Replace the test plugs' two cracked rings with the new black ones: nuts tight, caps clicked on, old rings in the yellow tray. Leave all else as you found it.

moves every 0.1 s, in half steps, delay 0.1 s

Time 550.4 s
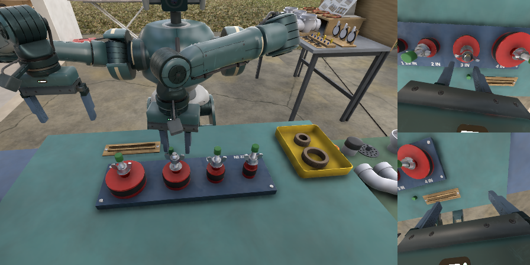C541 R422580352500600500401500490110e365548396 L491594339500600500400500509039e554535380

L500500500500500500465
hold
hold
hold
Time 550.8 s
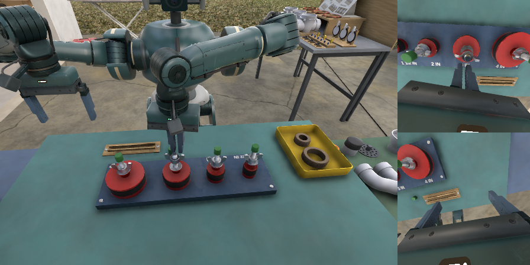C541 R422580352500600500401500490110e365548396 L491594339500600500400500509003e554535380

hold
hold
L525502484500496500500
L545502465500490500500
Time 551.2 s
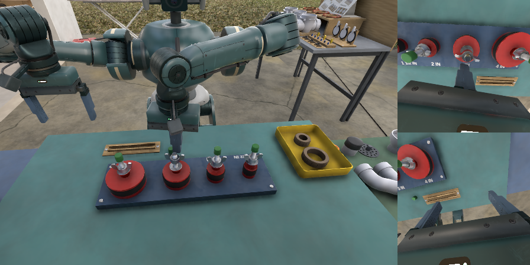C541 R422580352500600500401500490110e365548396 L491594338500600500400500509000e554535380

L532502448500488500500
L502502440500488500500
L472502446500488498500
L448502464500490500500
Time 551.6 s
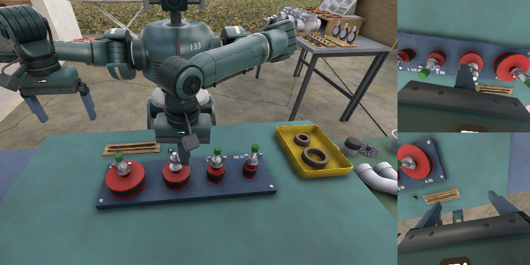C541 R422580352500600500401500490110e365548396 L495594327500600500400500500000e553538378

L438502499498490500500
L442502528498488500500
L464502552498488500500e503476510
L493500564500490502500e535468515
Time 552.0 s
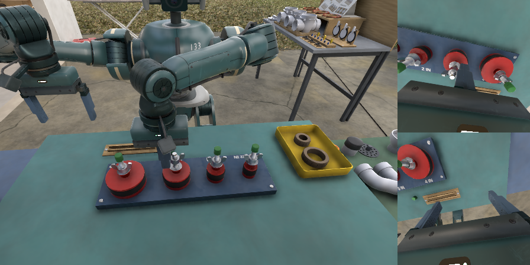C541 R422580352500600500401500490110e365548396 L484594328501600500400501491000e541540377

L528500556500490502500
L552500536502488500500
L562500502502488500500
L558502472502488500500
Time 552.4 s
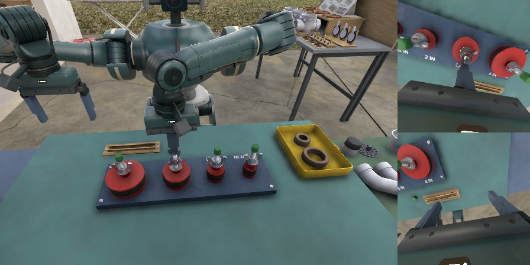C541 R422580352500600500401500490110e365548396 L490595338500600500401500483000e551535380

L534502448500488500500
L507502436500488498500
L474502446500488498500
L448502466500488500500
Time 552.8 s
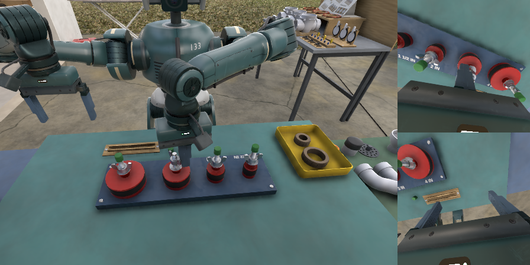C541 R422580352500600500401500490110e365548396 L496595327500600500403500474000e552538378

L438502497498490500500
L442502526498490500500
L466502552500490500500e501476510
L494500562500488502500
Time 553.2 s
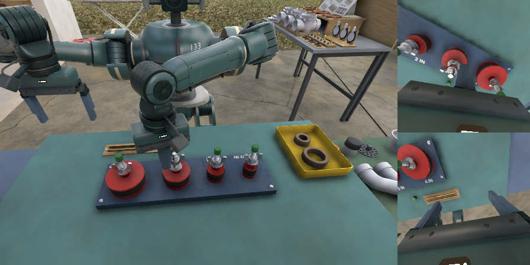C541 R422580352500600500401500490110e365548396 L484595328501600500406501466000e541539377

L526500556500488502500
L552500536502488500500
L562502504502488500500
L558502474502488500500
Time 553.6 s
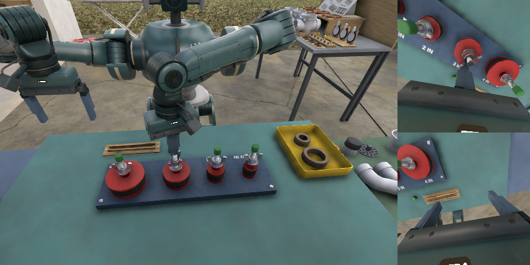C541 R422580352500600500401500490110e365548396 L490596338500600500409500458000e551534380

L536502450502488498500
L509502436500488498500
L474502444498490500500
L450502464500490500500
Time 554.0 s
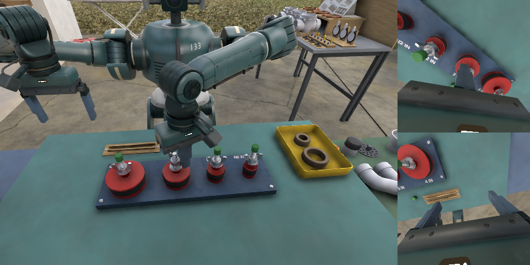C541 R422580352500600500401500490110e365548396 L496596327500600500414500450000e552537379

L440502496498488500500
L442502526498488500500
L464500552500490500500e499476510
L491500564500490500500e527466516
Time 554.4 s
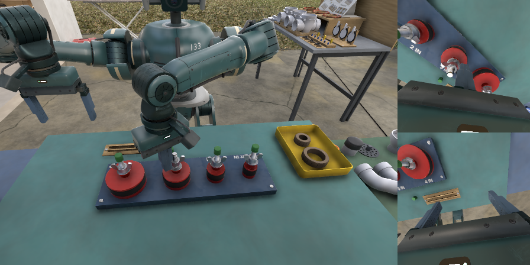C541 R422580352500600500401500490110e365548396 L484596328500600500418500443000e541539377

L526500556500488500500e551468518
L552502536500488500500
L562502506502488500500
L558500476502488500500
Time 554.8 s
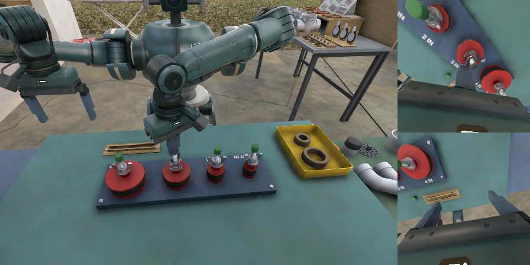C541 R422580352500600500401500490110e365548396 L490597338500600499423500436000e550532381

L536502450502488500500
L511502437500488498500
L476502444500490498500
L451502462500490500500
